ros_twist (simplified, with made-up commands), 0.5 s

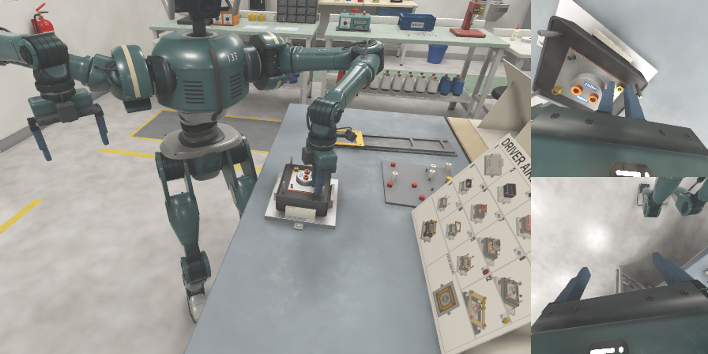R 250 -379 235, 0 0 -100, -18 98 0, 110. L 456 152 87, 1 0 -100, 96 -30 1, 18. Base. Camera 1041 -309 604, -74 38 -56, 46 89 1

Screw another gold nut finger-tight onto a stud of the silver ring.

right_twist: {linear: {x: 0.000, y: 0.000, z: 0.000}, angular: {x: 0.00, y: 0.00, z: 0.00}}
right_gripper: {position: 0.110}
left_twist: {linear: {x: 0.000, y: 0.000, z: 0.000}, angular: {x: 0.00, y: 0.00, z: -0.01}}
left_gripper: {position: 0.000}
cmd_vel: {linear: {x: 0.000, y: 0.000}, angular: {z: 0.000}}
